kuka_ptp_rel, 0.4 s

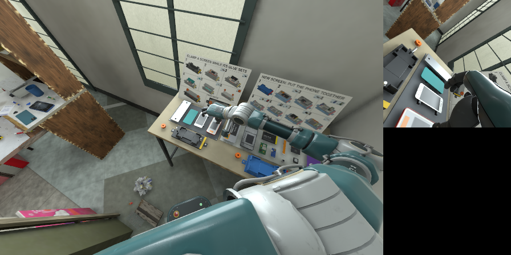R joints 1 67 -23 115 47 -32 -4, 490 -263 119, 32 -8 -94, 75 63 20, 71, tips 15 5 125, 24 89 126, 6 91 125, -10 40 66, -21 39 59. Torso joints 837. Base. Head -18 57. Camera 118 -27 691, 51 -17 -84, -32 -95 0

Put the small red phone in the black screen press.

PTP_REL {A1 12.19, A2 -1.56, A3 -8.87, A4 -12.64, A5 26.78, A6 -9.38, A7 -22.01}
GRIP(70.5)
SET_thumb({thumb_x 0.0, thumb_y -2.8, thumb_z 0.1})
SET_index({index_x 0.0, index_y 1.1, index_z 0.0})
SET_ring({ring_x 0.2, ring_y 1.0, ring_z -0.2})
